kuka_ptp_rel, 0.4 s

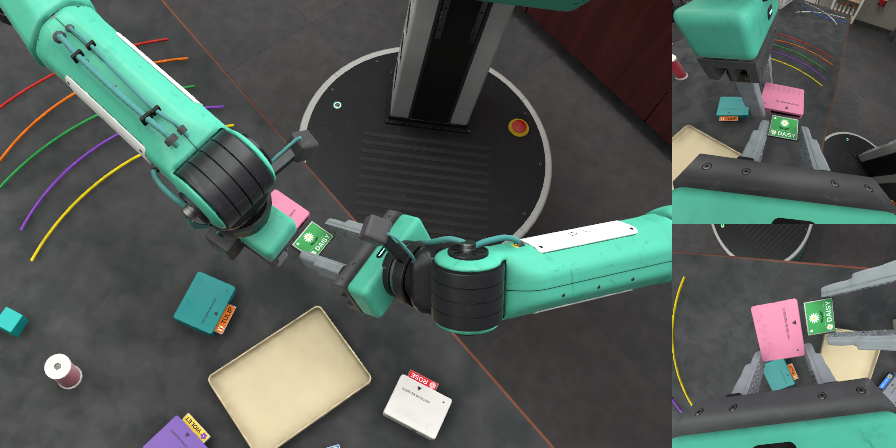R joints 84 55 -80 107 97 -96 -98, 536 -276 112, -13 9 -99, 50 87 1, 54. L joints 70 7 -71 79 -69 68 -56, 532 -196 122, -39 -71 -58, -88 48 0, 42. Torso joints 527. Camera 887 -191 949, -42 1 -91, -11 99 6

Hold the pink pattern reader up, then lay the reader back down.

R: GRIP(44.4)
L: PTP_REL {A1 0.30, A2 -0.90, A3 -0.37, A4 -0.35, A5 -0.37, A6 -0.03, A7 0.13}
L: GRIP(31.8)
